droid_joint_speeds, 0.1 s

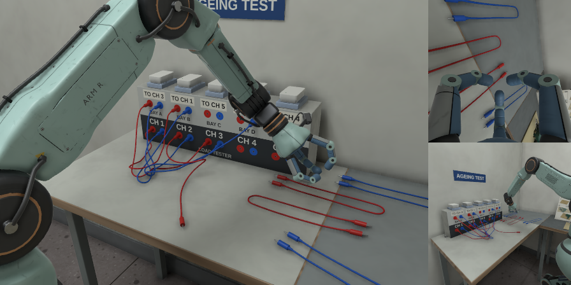R joints 4 38 89 113 -49 -5, 577 -217 106, 19 -71 -68, -68 -59 44, 26, tips 0 -21 133, 18 11 133, -18 10 132. Torso joints 218. Base. Camera -153 -468 546, 71 56 -43, 61 -79 -3

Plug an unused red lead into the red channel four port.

[0.41, 0.45, -0.77, 0.77, 0.11, -0.44, 0.81, 0.000, 0.000, 0.000, 0.000, 0.000, 0.000, 0.000, 0.000, 0.000, 0.000, 0.000, 0.000, 0.00]
